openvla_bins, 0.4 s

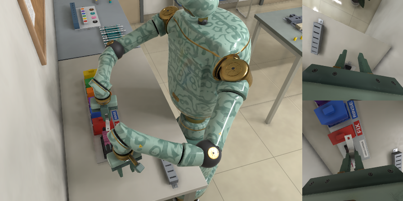R -203 80 1174, 0 70 72, 99 -12 12, 13. L -91 261 947, 0 70 71, -89 32 -32, 35. Base. Camera 1039, 0 -70 -71

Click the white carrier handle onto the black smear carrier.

128 166 107 127 114 113 16 128 128 128 128 128 128 82 128 128 128
